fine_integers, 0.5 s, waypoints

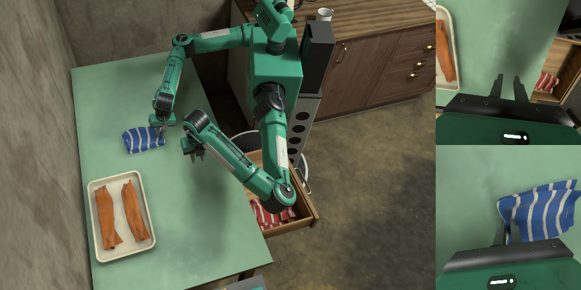R 550 211 815, 20 7 -98, 92 34 21, 11. L 353 476 1012, -1 -1 -100, -94 -33 1, 24. Base. Camera 278 1251 2139, 0 -60 -80, -100 -3 2
54985,21087,81505,17204,24644,2545,1082,35259,47559,101241,25569,-18106,-4,2434,0,0,0

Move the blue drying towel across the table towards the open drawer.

60003,22598,93631,17785,25178,960,557,35325,47585,101206,25564,-18103,-7,2434,1,1,1
